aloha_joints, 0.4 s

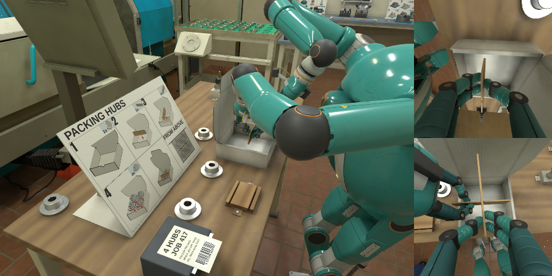R joints 125 34 -82 127 -89 95 45, 337 -18 1034, 43 -20 -88, -29 -95 7, 0, tips 0 -6 146, 12 8 146, -12 9 147. L joints 95 51 -71 107 -72 71 57, 398 6 973, -17 -38 -91, 95 -30 -5, 0, tips 0 8 145, 12 -7 146, -12 -8 147. Torso joints 463. Base. Camera 453 795 1422, 10 -85 -52, -99 -12 1
[1.655, 0.891, -1.235, 1.869, -1.263, 1.236, 0.988, 0.00, 0.000, 0.008, 0.145, 0.012, -0.007, 0.146, -0.012, -0.008, 0.147, 2.190, 0.593, -1.436, 2.223, -1.552, 1.664, 0.781, 0.00, 0.000, -0.006, 0.146, 0.012, 0.008, 0.146, -0.012, 0.009, 0.147, 0.463, 0.000, 0.000, 0.000]

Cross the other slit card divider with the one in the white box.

[1.655, 0.873, -1.234, 1.829, -1.222, 1.268, 0.971, 0.00, 0.000, -0.005, 0.139, 0.012, 0.001, 0.143, -0.012, 0.003, 0.142, 2.168, 0.575, -1.458, 2.243, -1.587, 1.652, 0.848, 0.00, 0.000, 0.006, 0.141, 0.012, -0.003, 0.142, -0.012, -0.003, 0.142, 0.463, 0.000, 0.000, 0.000]
